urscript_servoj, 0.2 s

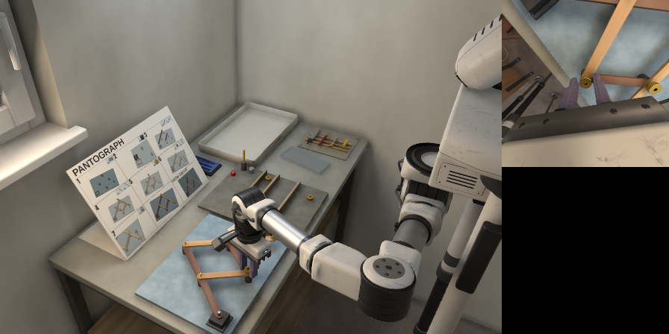R joints -94 98 94 120 86 83 81, 589 238 61, 0 1 -100, 96 -29 0, 28. Torso joints 601. Camera 227 890 928, 39 -71 -59, -87 -48 1
servoj([-1.6381, 1.7033, 1.6389, 2.0961, 1.5023, 1.4507, 1.4105])
rq_move(191)
set_torso([0.601])

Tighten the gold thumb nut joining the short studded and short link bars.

servoj([-1.6335, 1.7232, 1.6504, 2.0934, 1.4889, 1.4356, 0.9060])
